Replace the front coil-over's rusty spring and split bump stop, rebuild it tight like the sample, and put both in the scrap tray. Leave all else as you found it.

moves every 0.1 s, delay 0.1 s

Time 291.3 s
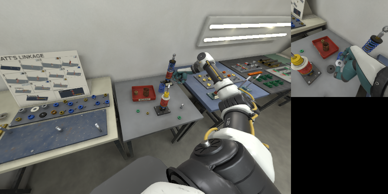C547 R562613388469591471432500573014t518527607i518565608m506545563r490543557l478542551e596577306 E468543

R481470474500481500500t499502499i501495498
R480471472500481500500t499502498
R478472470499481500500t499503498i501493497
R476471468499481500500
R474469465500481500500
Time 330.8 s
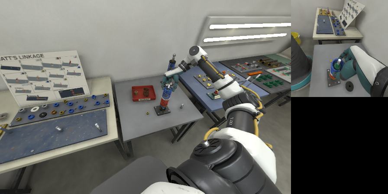C547 R541605360490591459403500523033t515511624i516573626m506545563r490543556l478542551e599575304 E468543

Rt500504500i500496500
R500498499500501500500t500499500i500501500
R500497499t500497500i500503500
R500491502t500495500i500505500
R502485507t500484499i500521499m500499505r500498504l500498504
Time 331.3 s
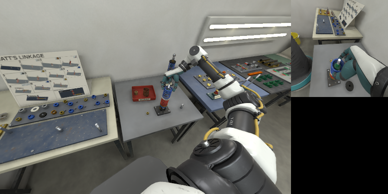C547 R541604360490590459403500524038t515508624i515576626m506545563r490543556l478542551e599575304 E468543

R506487517500505500500t500487500i500521500m500498507r500499503l500499503
R511497526500510500500t500494500i500515499m500499508r500498507l501498506
R514517527500515500500m500500506r500500504
R514534523501517500500i500499500m500500504r500500504l500500503
R514541519501519499500m500500503r500500502l500500502
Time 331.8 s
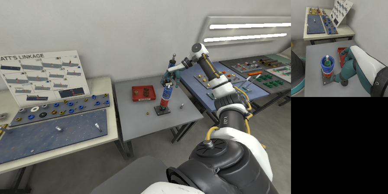C547 R546608372482590461409500541057t515498624i515596625m506543572r490541563l479540557e595580306 E468543

R513540518501519499500r500500502l500500502
R512539517500520500500l501499502
R511540517500520500500r500500502
R513542518501519500500r500499501
R513543519501518499500r500499501
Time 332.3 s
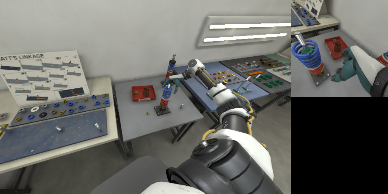C547 R552629382471590469428500569056t515498624i515595626m506543574r490541565l479539559e596585302 E468543

R513544519501516499500
R512542519501514500500
R509532514501508500500
R505520509
R502508504
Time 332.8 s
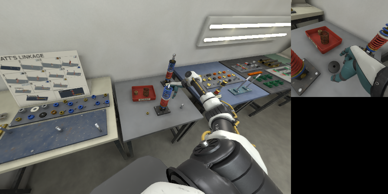C547 R557648391465591475442500581056t515498624i515595626m506543574r490540566l479539559e587596304 E468543

R500502501
hold
hold
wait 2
R498503497t500505500i500496500
R496508495
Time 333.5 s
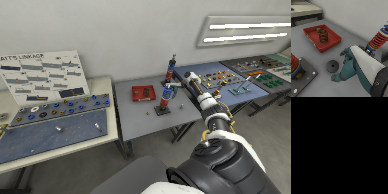C547 R557649392466591476442500581056t515498624i515595626m506543574r490540566l479539559e586597305 E468543

R493515493i500496500
R492518492500501500500t500504500i500496500
R492517492t500504500i500496500
R494511494500500500500t500504500i500496500
R496504497t500504500i500496500
